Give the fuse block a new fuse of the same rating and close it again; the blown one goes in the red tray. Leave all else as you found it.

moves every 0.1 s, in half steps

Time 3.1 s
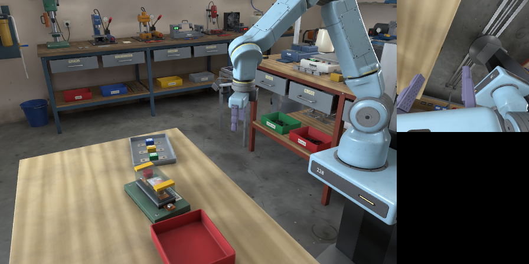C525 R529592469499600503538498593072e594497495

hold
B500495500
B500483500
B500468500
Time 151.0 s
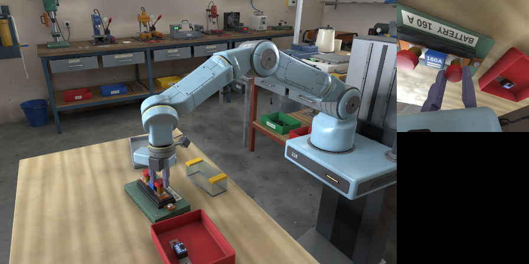C525 R472619421499600500587501451028e538543464

R493508490501614496500
R490508493499612498500
R489508495499612498500
R488508499499612498500
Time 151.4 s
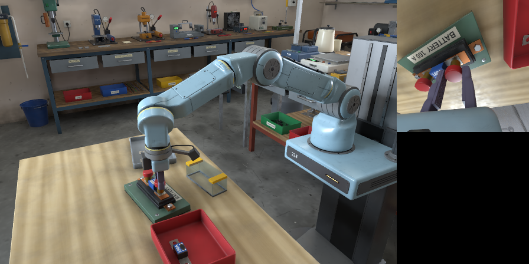C525 R470619419499600501532501405028e539547458

R487508500499614498500
R489508503499612498500
R490508505499612498500
R491508508499612498500
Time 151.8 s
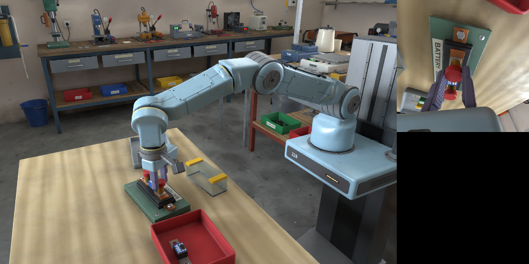C525 R467619420500600501441500419028e539551455

R493508510498612499500
R495508511500610500500
R499508512501612498500
R500508513501612498500
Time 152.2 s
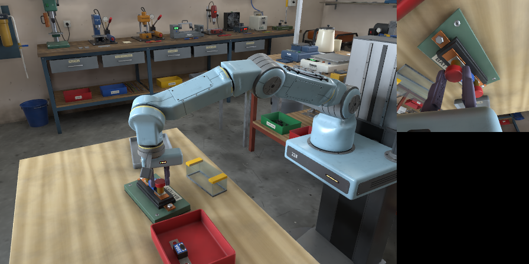C525 R465619422500600500401500489028e540552452

R505508512501614498500
R507508512501612498500
R507508510501604498500e512494489
R508508507501592498500
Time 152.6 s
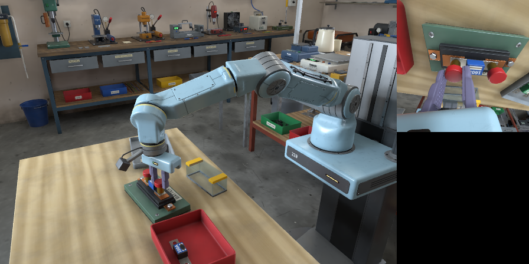C525 R466619425499600500424499565028e543551450

R507508504501560498500
R504508501501524498500
hold
hold
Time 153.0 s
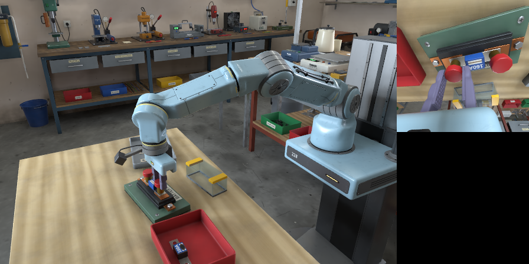C525 R467619426499600500444499583028e544550448

R500508500501500498512
hold
R501508498
hold
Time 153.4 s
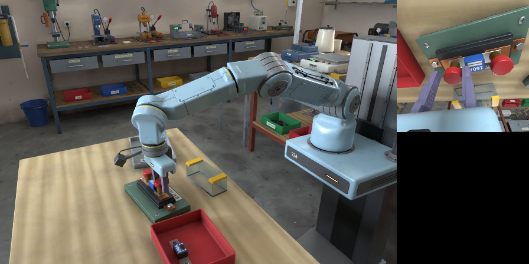C525 R467620426500600501444499583040e543551448

R501500498498490499500
R494498500498460499500
R486496498500428500500
R486498492499408502500
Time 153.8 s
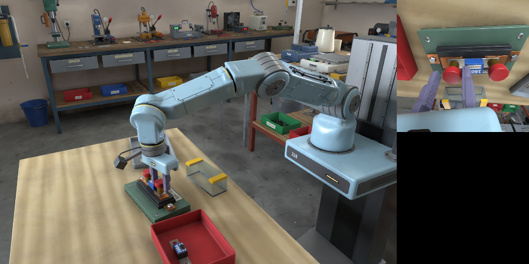C525 R466620426500600500423500564040e541552450

R491500487499396502500
R497498482500390500500
R499500483500392500500
R501500482500392500500
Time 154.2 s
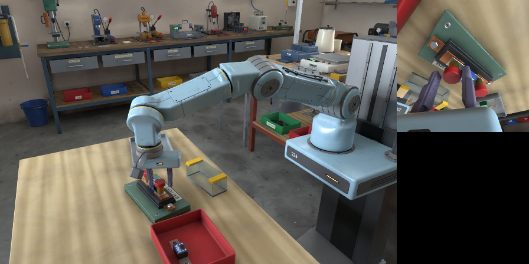C525 R464620422500600500401500488040e539554453

R505498483500390500500
R511500484500390500500
R514500487499390502500
R515500492499392502500
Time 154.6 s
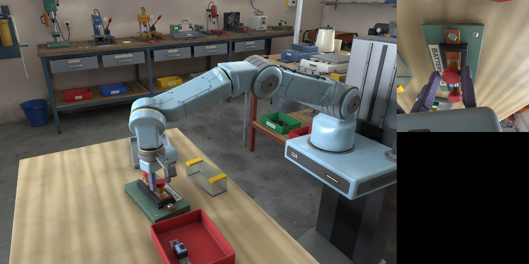C525 R466620419500600500442500419040e538553455

R516500494500390500500
R518500497500388500500
R519498499500388500500
R519500506500384500500
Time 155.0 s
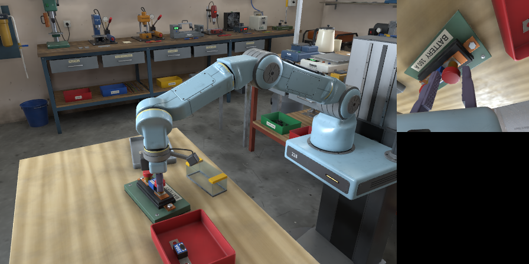C525 R470620418500600500522500402040e539548458

R517500507500384500500
R516500511500388500500
R511500514500390500500
R508500517498392499500
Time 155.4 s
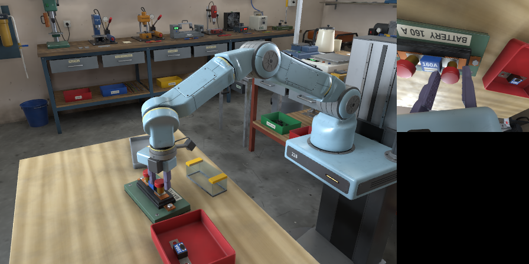C525 R473620420500600501588500453040e538543463

R505500518498392499500
R501498519499392502500
R497498518499392502500
R494500515500396500500
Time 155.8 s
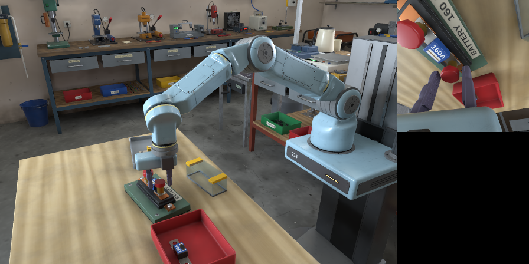C525 R474620424500600500594500533040e536541470

R490502514500400500500
R488500511500404500500
R488500505498426499500
R490500497498454499460
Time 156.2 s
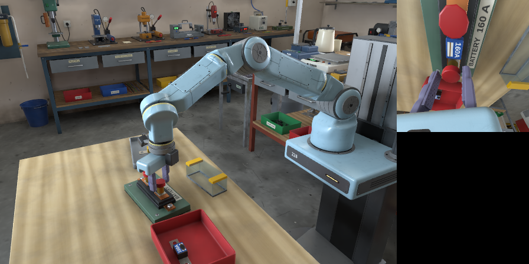C525 R471620426500600500552500585040e533544474

R495502496500480500500
hold
R500500500500500500500
R500500500
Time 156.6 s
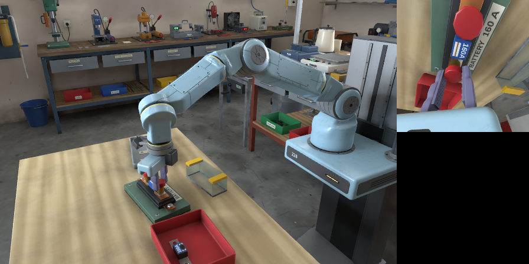C525 R471620426500600500544500590028e533545474

hold
R500500500500506500500
R503500497500534500500
R506500495500568500500
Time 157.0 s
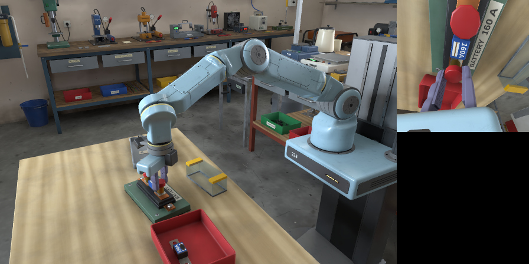C525 R471620426500600500554500584028e533544473

R507500492500588500500
R507500492500596500500
R505500489500602500500
R503500488501606498500
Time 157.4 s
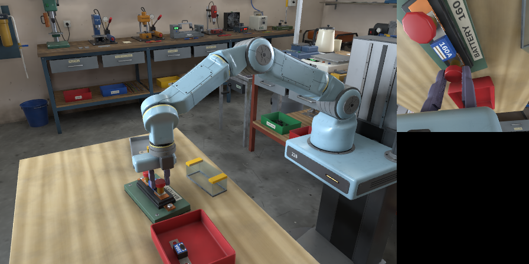C525 R472620424500600500596500529028e536543469

R501500488501606498500e506506479
R499500489501604498500
R497500489501606498500
R495500490501608498500
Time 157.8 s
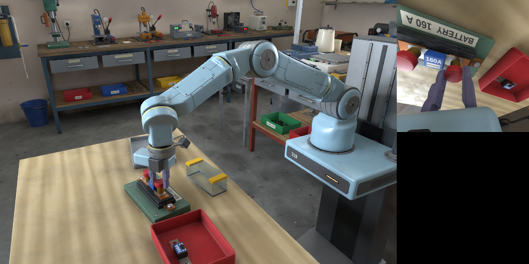C525 R472620421499600500587501451028e538544464

R494502492501608498500
R492502493501610498500
R490502497499610498500
R490502499499610498500
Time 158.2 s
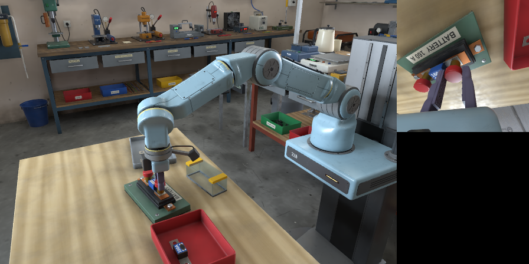C525 R469620419499600500523501403028e539547458

R489502501499612498500
R491502503499612498500
R492502506499610498500
R491502508499612498500
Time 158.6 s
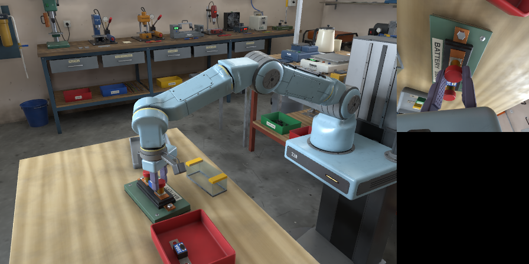C525 R467620420499600501443500418028e539551455

R495502511499612498500
R497502512501610498500
R499502512501610498500
R500502513501610498500
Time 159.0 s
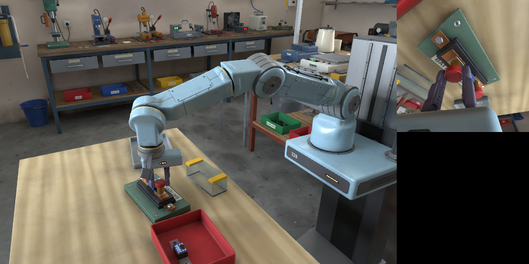C525 R465620423499600500401499488028e540552453

R503502511501610498500
R505502510501610498500
R508502509501604498500
R508502507499590498500
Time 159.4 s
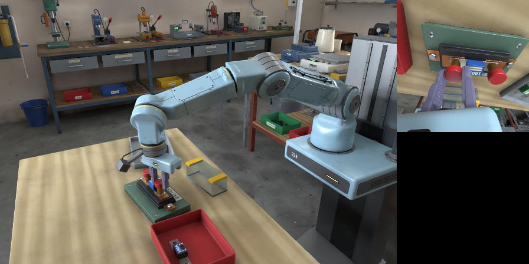C525 R466620425499600501418499557028e543551449

R507502504499564498500
R504502501499528498500
hold
hold
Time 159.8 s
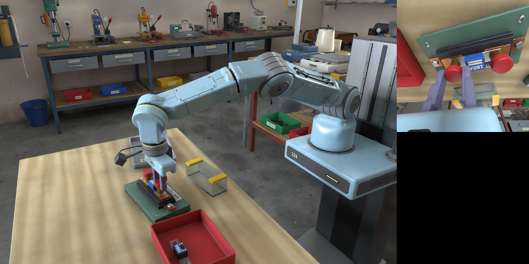C525 R467620426500600501445499583028e544551448

R500502500498500499512
hold
R501502498
hold
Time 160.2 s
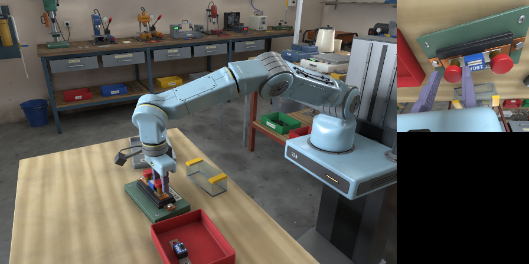C525 R467620426500600500445500583040e544551448

R499502498500492500500
R492502500500462500500
R488500499500430500500
R487500494500408500500
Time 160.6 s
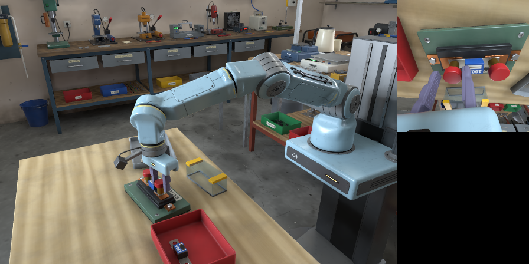C525 R466620426500600500424500565040e542552450

R491498487500396500500
R494500484500392500500
R497500482500392500500
R501500482498390499500
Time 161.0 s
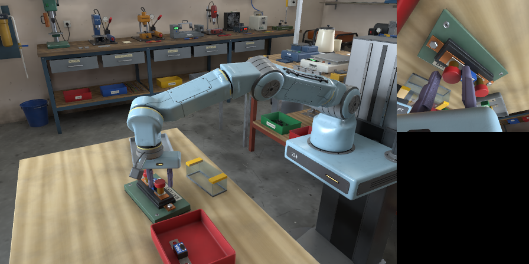C525 R464620422500600501400500490040e539554453

R505500483498390499500
R508498486499392502500
R512498487499392502500
R515500490500392500500
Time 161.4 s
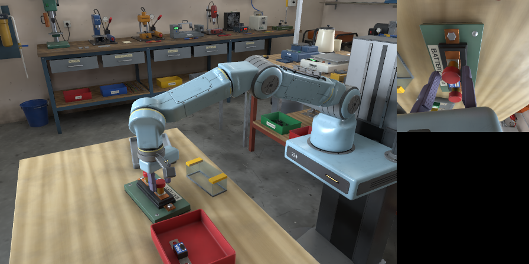C525 R466620419500600500440500420040e538553454

R517500492500390500500
R518500497500390500500
R519500499499388502500
R520500504499388502500
